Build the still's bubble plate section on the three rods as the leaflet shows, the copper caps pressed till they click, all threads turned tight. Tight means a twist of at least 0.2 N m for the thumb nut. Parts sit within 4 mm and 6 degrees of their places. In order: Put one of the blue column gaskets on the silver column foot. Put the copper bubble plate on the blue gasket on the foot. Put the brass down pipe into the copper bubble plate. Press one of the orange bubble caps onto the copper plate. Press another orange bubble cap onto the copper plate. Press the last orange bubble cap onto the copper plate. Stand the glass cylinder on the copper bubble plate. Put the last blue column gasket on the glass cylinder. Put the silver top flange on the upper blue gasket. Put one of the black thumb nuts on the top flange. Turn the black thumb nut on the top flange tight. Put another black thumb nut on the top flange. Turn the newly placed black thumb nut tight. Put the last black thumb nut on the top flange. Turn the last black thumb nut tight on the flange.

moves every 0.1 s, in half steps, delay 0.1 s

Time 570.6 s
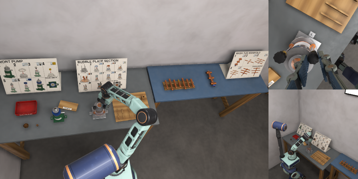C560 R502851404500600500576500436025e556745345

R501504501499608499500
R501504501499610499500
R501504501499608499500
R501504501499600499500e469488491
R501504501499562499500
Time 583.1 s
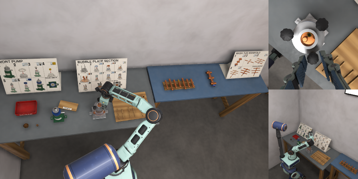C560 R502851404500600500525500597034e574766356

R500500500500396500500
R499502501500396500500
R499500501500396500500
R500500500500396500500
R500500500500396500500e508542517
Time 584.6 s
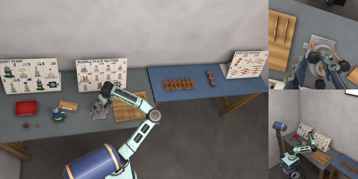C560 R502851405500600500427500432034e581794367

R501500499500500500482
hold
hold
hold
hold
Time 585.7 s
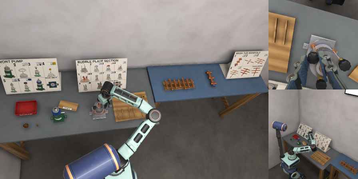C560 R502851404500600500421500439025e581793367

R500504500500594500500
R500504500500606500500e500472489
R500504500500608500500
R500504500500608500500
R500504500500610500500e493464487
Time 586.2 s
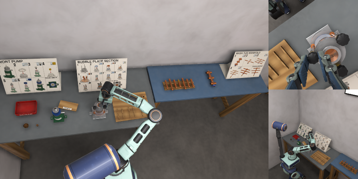C560 R502851404500600500403500524025e581786364

R499504501499608499500
R497504500499608499500
R497504500500610500500e489462486
R497504500500608500500
R499504501499610499500
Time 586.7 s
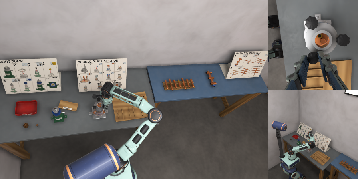C560 R502851404500600500470500595025e578775360

R499504501499608499500e479458484
R499504501499610499500
R499504501500610500500
R499504501500608500500e474460484
R499504501499608499500
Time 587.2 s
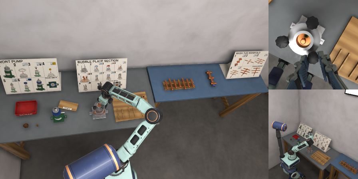C560 R502851404500600501566500575025e573763354

R499504501499608501500
R499504501500608500500
R500504503500608500500
R500504503500610500500e464464482
R500504503500608500500
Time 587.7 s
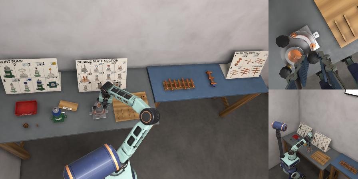C560 R502851404500600500598500482025e563751349

R501504501500610500500
R501504501499608499500
R501504501499608499500
R501504501500608497500e461478485
R501504501500608497500
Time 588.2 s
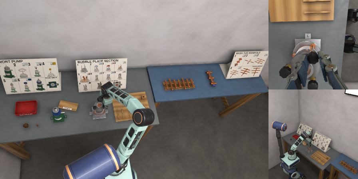C560 R502851404499600500535500406025e552742343

R501504501499608499500
R501504501499602499500
R503504500499562499500
hold
hold
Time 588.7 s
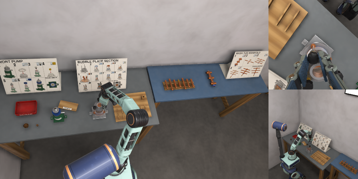C560 R502851404500600501458501409025e543738339

R503504500499500499500
hold
hold
R500500500500500500500
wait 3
R500500500500498500510
R500500500500500500508
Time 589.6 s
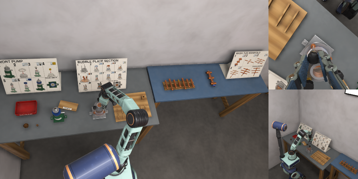C560 R502851404500600501457501410025e543737339

R500500500500500500500
hold
R500500500500498500500
R501502501499486499500
R503502500499472499500
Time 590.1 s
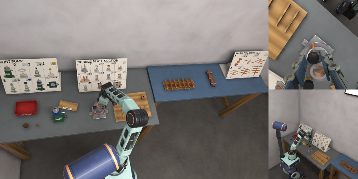C560 R502851404500600501458501409034e543737339

R501502499500442500500
R501502499500414500500
R500500500499398501500
R499500501499394501500e545524518
R500500500500396500500
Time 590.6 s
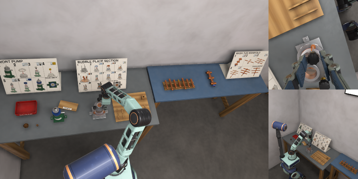C560 R502851404500600500519500402034e548740342

R500500500501396501500
R500500500501396501500
R500500500500394500500e543534523
R500502500500396500500
R499502501500396500500
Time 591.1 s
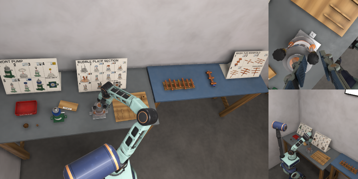C560 R502851404500600500593500463034e560748347

R500500500500396500500
R500500500500396500500e538544522
R500500500500396500500
R500500500500396500500
R499500499500396500500
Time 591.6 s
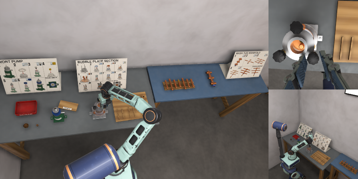C560 R502851405500600500582500558034e570759353

R499502499500394500500
R500502500499396501500e525548521
R500500500499394501500
R500500500500396500500
R499500501500396500500e515542519
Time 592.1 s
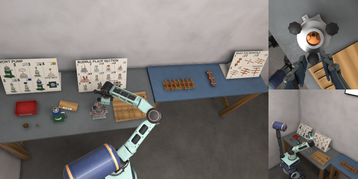C560 R502851404500600500496500600034e577771358

R499500501500394500500
R500502500500396500500
R499500499500396500500e509542516
R500500500500394500500
R500500500500396500500
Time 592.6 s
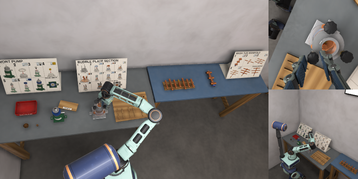C560 R502851404500600500414500551034e580782362

R500500500500396500500e504534513
R500500500500396500500
R500500500500396500500e501534513
R500500500501414499500
R499502501501440499500
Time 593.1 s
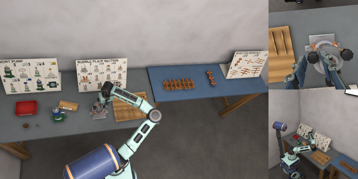C560 R502851404500600500410500456034e581791366

R499502499500468500500
R500500500500490500500
hold
hold
R500500500500500500482
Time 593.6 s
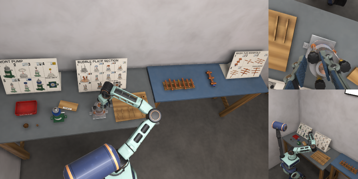C560 R502851404500600500427500432034e581793367

hold
hold
hold
hold
hold
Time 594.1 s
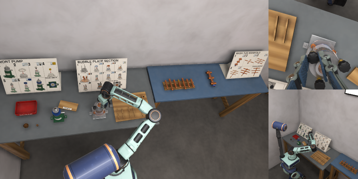C560 R502851404500600500427500432025e581793367

R500502500500516500500
R500502500500536500500e501498499
R500504500500566500500
R500504500500594500500
R500504500500606500500e498468489
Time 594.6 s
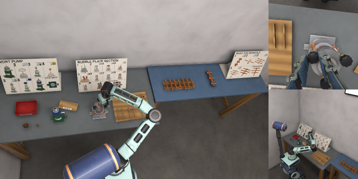C560 R502851404500600500411500455025e581792366

R500504500500608500500
R500504500500608500500
R499504499499610501500e495468489
R499504499499608501500
R499504499500608500500
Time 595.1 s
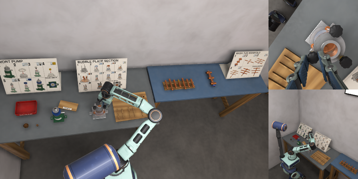C560 R502851404500600500415500552025e580782363

R497504500500608500500e488460484
R497504500500610500500
R497504500500608500500
R497504500500608500500e483460485
R499504501500608500500
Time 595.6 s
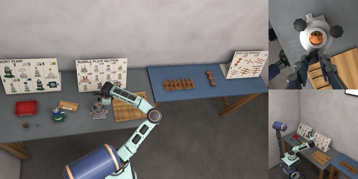C560 R502851404500600500501500600025e576770358

R499504501500610500500
R497504503500608500500
R497504503500608500500e469460482
R499504501500610500500
R500504503500608500500
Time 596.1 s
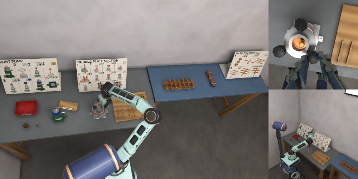C560 R502851404500600500586500551025e570758352

R500504503500610500500
R500504503500610500500e462464483
R500504503500608500500
R500504503500608500500
R503504503499610499500
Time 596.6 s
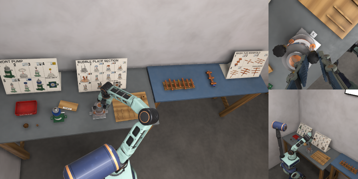C560 R502851404500600500588500453025e560748347

R503504503499610499500
R503504503500608497500e459478483
R503504503500608497500
R504504502499608499500
R504504502499602499500
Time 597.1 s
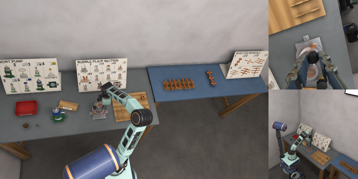C560 R502851404499600500506500400025e548740342

R503504500499564499500
hold
hold
R503504500499500499500
hold
R500500500500500500500
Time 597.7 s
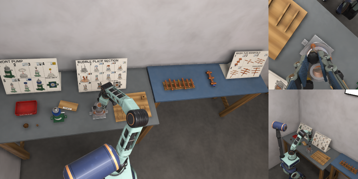C560 R502851404500600501458500409025e543738339

hold
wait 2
R500500500500500500510
R500500500500500500509
hold
hold
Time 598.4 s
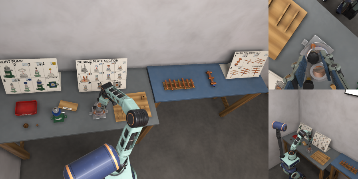C560 R502851404500600501458500409034e543738339

R500500500500498500500
R501502501499488499500
R503502500499472499500
R501502499500442500500
R501502499500412500500
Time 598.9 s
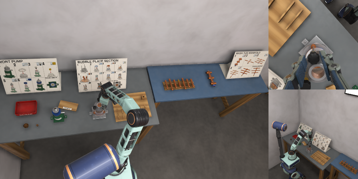C560 R502852405500600500473500404034e544738340

R500500500500398500500e539520515
R499500501500394500500
R500500500500392500500
R500500500499392501500
R500500500499392501500
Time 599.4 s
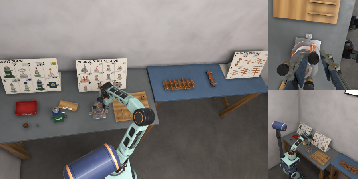C560 R502851404500600500565500424034e553743344

R500500500501394501500e545534521
R499500499501392501500
R500502500500394500500
R500502500500394500500
R500500500500396500500
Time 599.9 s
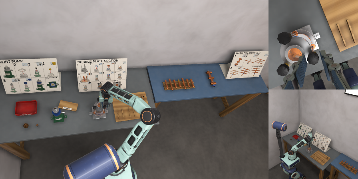C560 R502852404500600500599500515034e565752349

R500500500500414500500e529540519
R500500500500440500500
R500500500500468500500
R499500499500490500500
hold
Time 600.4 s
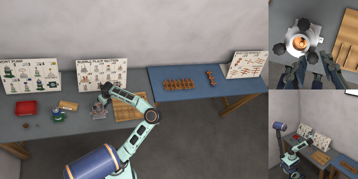C560 R502851404500600500574500568034e571761353

R500500500500500500482
R500500500
hold
hold
hold
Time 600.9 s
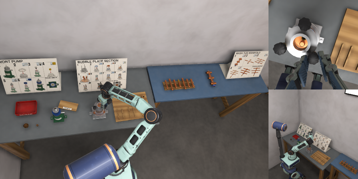C560 R502852404500600500573500568026e571761353

hold
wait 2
R500502500500516500500
R500504500500536500500
R500504500500564500500
R500504500500590500500
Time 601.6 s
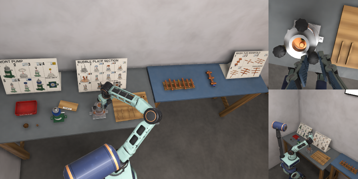C560 R502852404500600500585500553025e569757352

R500504500500602500500e468464483
R500504500499606499500
R500504500499604499500
R500504500500604500500
R500504500500606500500
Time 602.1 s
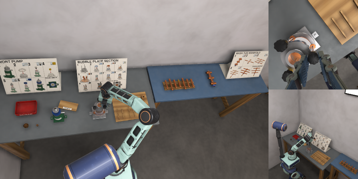C560 R502852404500600500596500470025e561749348

R500504500499600499500e464474485
R500504500499580499500
R501504501499556499500
R501504501499530499500
hold
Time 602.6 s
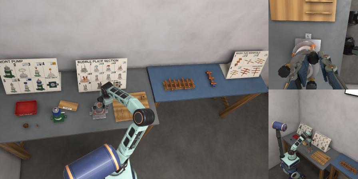C560 R502852404500600500543500410025e552742343

R500504500500504500500
hold
hold
R501504501500518500500
R501504501500534500500
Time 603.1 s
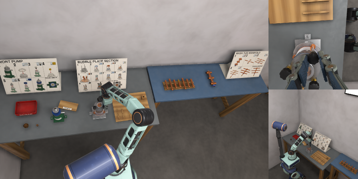C560 R502852404500600500541500409025e552742343

R501504501501526499500
hold
hold
R500500500500500500500
hold
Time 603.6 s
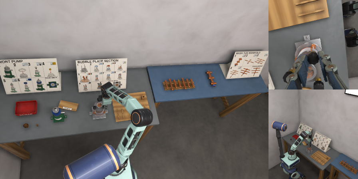C560 R502852404500600500527500404025e550741342

hold
hold
R500500500500500500510
R500500500500500500508
hold
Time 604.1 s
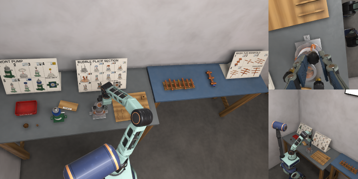C560 R502852404500600500527500404033e550741342

hold
hold
hold
R500480500500502500516
R500458500500502500540
R503448494500500500540e512492478
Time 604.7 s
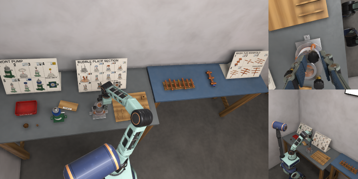C560 R502848404500600500526500403037e549740341

R503446486500500500539e529498478
R508446468e535496467
R511448448e537492452
R515450437e543494446
R515458434497500500500e549502453
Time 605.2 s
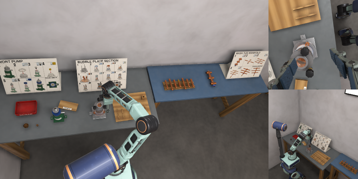C560 R504834396500600501526501403080e556738331

R512466445e549510467
R510476461e533508477
R505488479e513504488
Re503502497
hold
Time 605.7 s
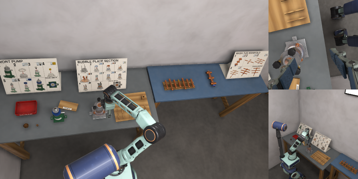C560 R506827385500600501526501403080e565738322

hold
hold
hold
hold
hold
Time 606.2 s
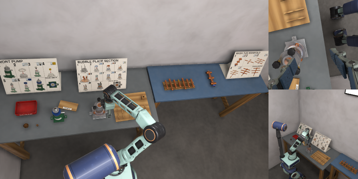C560 R506827385500600500526500403080e565739322

hold
hold
hold
hold
hold
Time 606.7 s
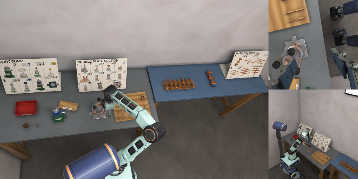C560 R506827385500600500526500403080e565739322

done
